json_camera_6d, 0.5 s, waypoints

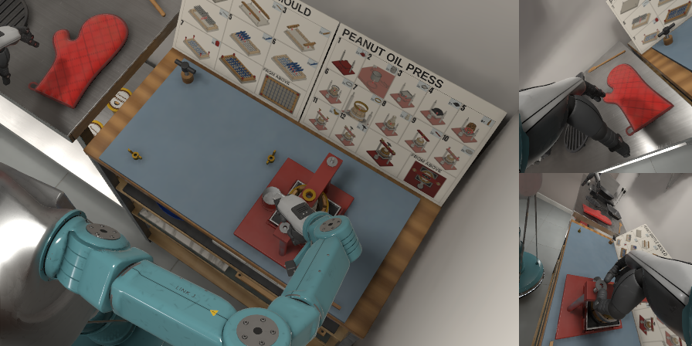R 58 111 1215, -9 39 91, -44 -84 32, 8, tips 17 30 107, 18 62 109, 7 44 66. L -577 -269 1408, 1 38 92, -42 84 -35, 96, tips 15 12 123, 21 -106 124, 4 -106 125. Base. Camera 1387, -1 -38 -92
{"right": {"position": [0.058, 0.111, 1.215], "rotation": [-0.894, 0.371, -0.250, -0.438, -0.841, 0.319], "gripper": 0.008, "thumb": [0.017, 0.030, 0.107], "index": [0.018, 0.062, 0.109], "middle": [0.007, 0.044, 0.066]}, "left": {"position": [-0.577, -0.269, 1.408], "rotation": [0.909, 0.382, -0.164, -0.416, 0.841, -0.345], "gripper": 0.096, "thumb": [0.015, 0.012, 0.123], "index": [0.021, -0.106, 0.124], "middle": [0.004, -0.106, 0.125]}, "base": [0.000, 0.000, 0.000]}

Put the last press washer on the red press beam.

{"right": {"position": [0.058, 0.114, 1.223], "rotation": [-0.894, 0.371, -0.250, -0.438, -0.840, 0.320], "gripper": 0.000, "thumb": [0.017, 0.032, 0.105], "index": [0.019, 0.057, 0.106], "middle": [0.007, 0.044, 0.066]}, "left": {"position": [-0.577, -0.269, 1.408], "rotation": [0.909, 0.382, -0.164, -0.416, 0.841, -0.345], "gripper": 0.096, "thumb": [0.015, 0.012, 0.123], "index": [0.021, -0.106, 0.124], "middle": [0.004, -0.106, 0.125]}, "base": [0.000, 0.000, 0.000]}
